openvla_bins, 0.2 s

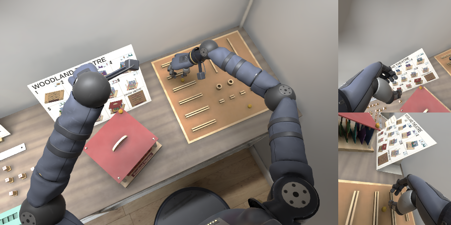R 44 -169 1099, 0 34 94, -99 -11 4, 19, tips 15 30 124, 24 64 125, 6 64 125, -10 41 66, -21 39 59. L -200 -69 701, 0 34 94, 56 78 -28, 30, tips 15 -24 124, 21 -69 126, 4 -69 125, -12 -70 122, -27 -72 109. Base. Camera 1083, 0 -33 -94

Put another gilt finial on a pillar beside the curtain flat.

142 123 147 129 126 125 52 128 128 128 128 128 128 128 128 128 128 128 128 128 128 128 128 128 128 128 128 128 78 128 128 128 128 128 128 128 128 128 128 128 128 128 128 128 128 128 128
